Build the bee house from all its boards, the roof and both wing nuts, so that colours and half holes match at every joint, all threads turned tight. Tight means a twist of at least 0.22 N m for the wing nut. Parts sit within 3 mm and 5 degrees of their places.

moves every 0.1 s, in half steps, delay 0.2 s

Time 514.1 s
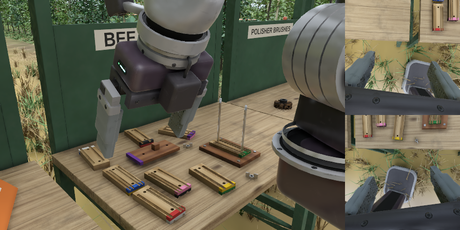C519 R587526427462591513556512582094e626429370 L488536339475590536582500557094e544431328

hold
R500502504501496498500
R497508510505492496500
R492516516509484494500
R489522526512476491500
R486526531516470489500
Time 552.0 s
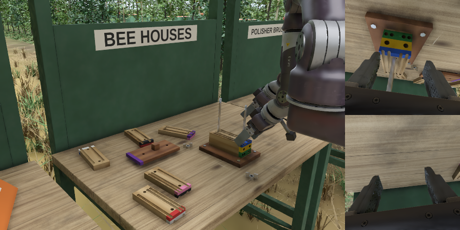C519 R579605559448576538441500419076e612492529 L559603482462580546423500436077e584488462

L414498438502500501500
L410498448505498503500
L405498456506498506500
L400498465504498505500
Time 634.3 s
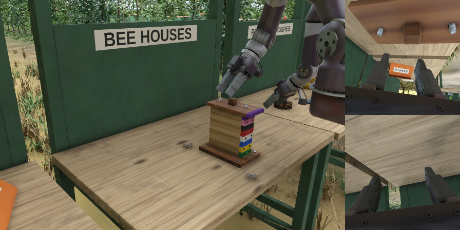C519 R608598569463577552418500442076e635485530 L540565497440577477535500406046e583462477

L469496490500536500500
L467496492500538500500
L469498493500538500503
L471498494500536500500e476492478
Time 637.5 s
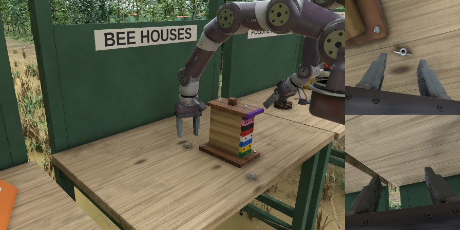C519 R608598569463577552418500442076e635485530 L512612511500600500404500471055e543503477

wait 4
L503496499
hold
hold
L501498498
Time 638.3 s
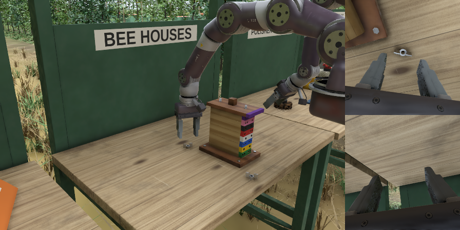C519 R608598569463577552418500442076e635485530 L512612511500600500404500471055e543503477

L501500498
L501512498
L500526496
L500536496
L502542497
L502534497
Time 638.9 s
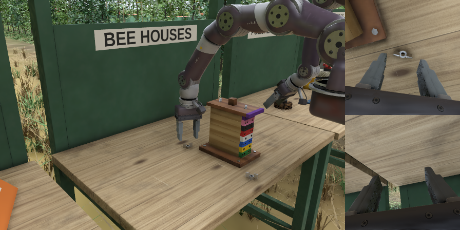C519 R608598569463577552418500442076e635485530 L512615511500600500404500471055e543505477

L502522497
L501508498
hold
hold
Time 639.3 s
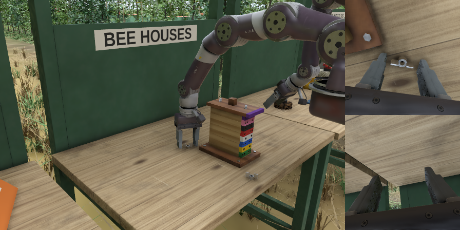C519 R608598569463577552418500442076e635485530 L512623510500600500404500471055e542512477

L501498498500500500460
L501498498500500500460
L503498499500500500460
L503498499500500500490
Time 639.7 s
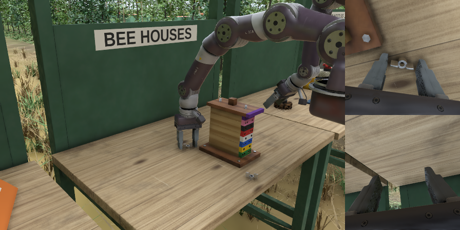C519 R608598569463577552418500442076e635485530 L512623510500600500404500471038e542513477

L501498498500500500490
L501498498502500501490
hold
hold
hold
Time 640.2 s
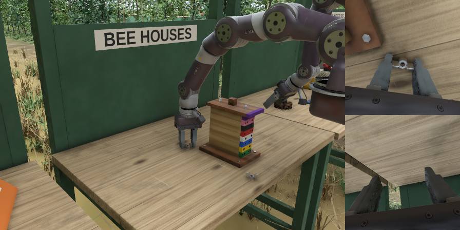C519 R608598569463577552418500442076e635485530 L512623510500600500404500471037e542512477

hold
L501480498
L500460496
L495436490502500501500
L492416486
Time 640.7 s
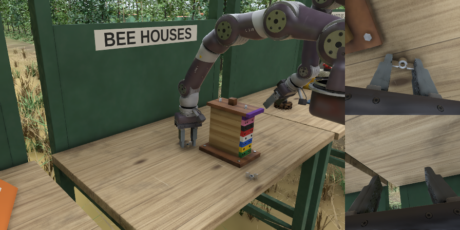C519 R608598569463577552418500442076e635485530 L512621510500600501404500471037e542511477

L498404492503502499500
L505400503503506499500
L515400514500508500500
L525402520500510500500
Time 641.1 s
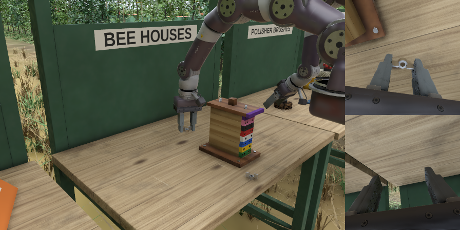C519 R608598569463577552418500442076e635485530 L511603509499600503404500472037e543495474

L536406522500510500500
L547410519501510498500
L562418514501512498500
L572426504501512498500
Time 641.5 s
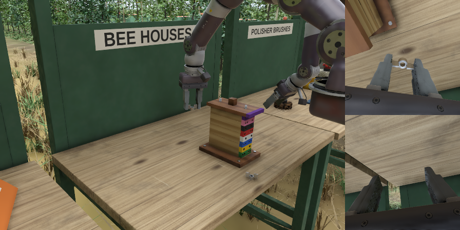C519 R608598569463577552418500442076e635485530 L517582513499600504402499479037e550479472

L580438492500510500500
L581452482497508498500
L567470478492506498500
L545484480492506498500
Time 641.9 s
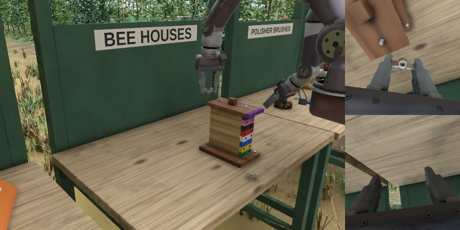C519 R608598569463577552418500442076e635485530 L532567513499600505401499487037e561464469

L523492488
hold
L501498498498500499500
L501498498
